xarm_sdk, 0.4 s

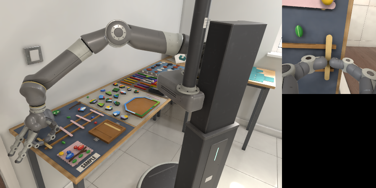R 212 717 815, -3 6 -100, -49 87 6, 3, tips 0 -16 158, 30 122 159, 0 11 160, -30 121 160. Base. Camera -552 644 1414, 78 -43 -45, -46 -88 4
arm.set_servo_cartesian([211.9, 717.0, 815.0, 176.4, 0.1, -150.8])
arm.set_gripper_position(19)
arm.move_thumb(0.0, -16.0, 157.8)
arm.move_index(30.3, 122.3, 159.3)
arm.move_middle(0.0, 10.7, 159.6)
arm.move_ring(-30.3, 120.6, 160.2)
base.move(0.0, 0.0, 0.0)

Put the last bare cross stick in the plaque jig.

arm.set_servo_cartesian([211.8, 716.5, 824.5, 176.4, 0.2, -150.8])
arm.set_gripper_position(10)
arm.move_thumb(0.0, -15.5, 157.3)
arm.move_index(30.3, 115.9, 164.0)
arm.move_middle(0.0, 9.6, 158.8)
arm.move_ring(-30.3, 116.2, 163.8)
